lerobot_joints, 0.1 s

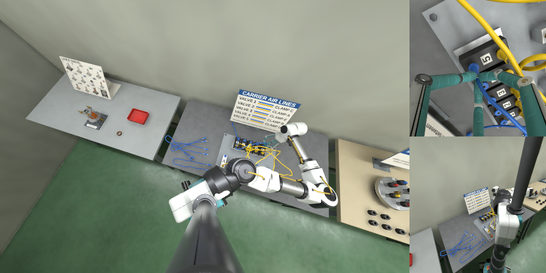R joints 104 139 -112 119 89 -82 -98, 95 -606 104, 10 24 -97, 17 95 25, 2, tips 0 -9 198, 5 4 199, -5 4 199. Torso joints 499. Base. Head -28 69. Camera 19 -36 1138, 32 -16 -93, -46 -89 0
{"j1.pos": 103.7, "j2.pos": 138.9, "j3.pos": -112.4, "j4.pos": 119.2, "j5.pos": 89.1, "j6.pos": -82.3, "j7.pos": -98.3, "grip.pos": 1, "thumb_x.pos": 0.0, "thumb_y.pos": -8.8, "thumb_z.pos": 198.3, "index_x.pos": 5.3, "index_y.pos": 4.5, "index_z.pos": 199.0, "middle_x.pos": -5.0, "middle_y.pos": 4.3, "middle_z.pos": 199.1, "t1.pos": 498.9, "forward.pos": 0.0, "left.pos": 0.0, "turn_left.pos": 0.0, "pan.pos": -27.6, "tilt.pos": 68.8}

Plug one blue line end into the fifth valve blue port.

{"j1.pos": 102.0, "j2.pos": 138.0, "j3.pos": -113.3, "j4.pos": 118.7, "j5.pos": 89.7, "j6.pos": -80.1, "j7.pos": -98.4, "grip.pos": 11, "thumb_x.pos": 0.0, "thumb_y.pos": 8.7, "thumb_z.pos": 191.7, "index_x.pos": -16.7, "index_y.pos": -9.8, "index_z.pos": 188.4, "middle_x.pos": 16.7, "middle_y.pos": -9.9, "middle_z.pos": 188.2, "t1.pos": 497.7, "forward.pos": 0.0, "left.pos": 0.0, "turn_left.pos": 0.0, "pan.pos": -27.6, "tilt.pos": 68.8}
